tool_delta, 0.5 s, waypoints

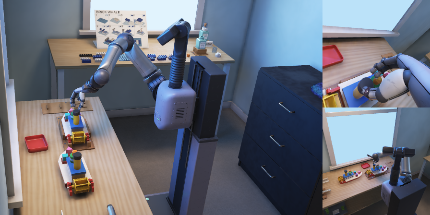R -304 886 1627, -19 95 -25, -76 2 65, 30, tips 13 17 104, 20 60 105, 5 61 105, -8 34 55. Base. Camera 1063, 5 46 89, 99 -11 0

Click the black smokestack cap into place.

R500500504499479500486t500507500i500492500m500490500r500500500 B500500500
